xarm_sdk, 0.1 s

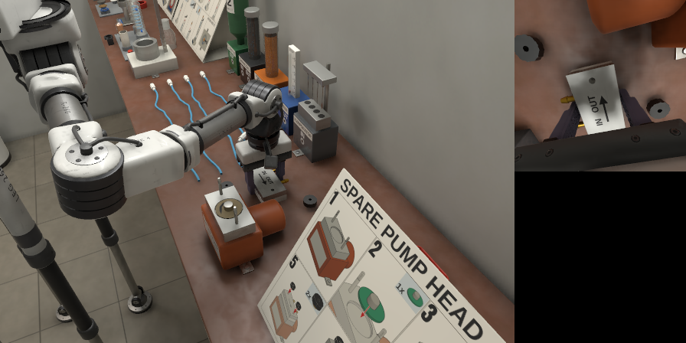R 635 -77 15, 0 1 -100, -95 -32 0, 60. Base. Camera 601 -773 662, 2 75 -66, 100 -7 -5
arm.set_servo_cartesian([635.0, -76.8, 15.1, 179.9, 0.4, -71.2])
arm.set_gripper_position(462)
base.move(0.0, 0.0, 0.0)

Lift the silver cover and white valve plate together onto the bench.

arm.set_servo_cartesian([634.9, -76.8, 15.1, 179.9, 0.3, -71.2])
arm.set_gripper_position(551)
base.move(-0.2, -0.1, 0.0)
